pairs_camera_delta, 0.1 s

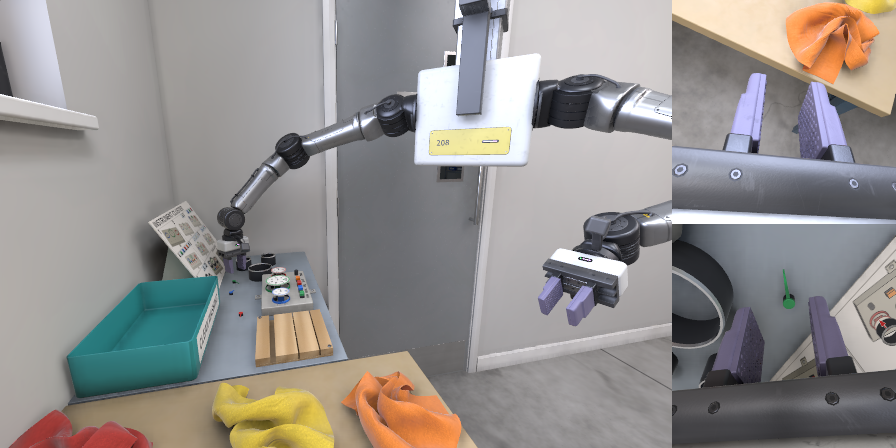R -352 151 1067, 2 98 22, -64 18 -74, 38. L 352 130 478, -74 60 -31, -50 -18 85, 29. Base. Camera 1292, -1 -98 -22

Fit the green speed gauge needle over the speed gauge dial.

R: position x=-2 y=+5 z=+3 rotation rx=+0.3 ry=+0.5 rz=+0.5 grip=-4 | L: position x=+0 y=+0 z=+0 | base forward=+0 left=+0 turn_left=+0.0
